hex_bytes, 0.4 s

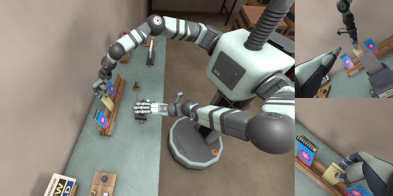R -240 614 477, 19 94 -28, -97 23 12, 17, tips 13 24 105, 20 54 105, 5 54 105, -8 33 56. L 5 600 374, -49 83 26, 87 49 8, 25, tips 47 -87 62, 22 -120 81, 3 -129 86, -15 -122 82. Base. Camera 758, 0 80 60, 100 0 0

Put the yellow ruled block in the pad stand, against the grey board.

800800800800800800F6D8028488018017B98018007B6801800800800800800800800800800B1A800800800800800800800800800800800800800800800
